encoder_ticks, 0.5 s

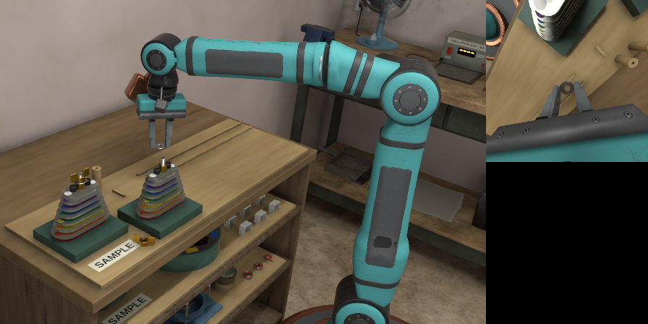R joints -27 -3 100 0 83 58, 569 253 132, 0 0 -100, 52 86 0, 27. Camera -362 1136 772, 53 -71 -47, -76 -64 10
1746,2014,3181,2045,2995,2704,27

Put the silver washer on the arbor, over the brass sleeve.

1613,1977,3146,2049,3068,2849,19
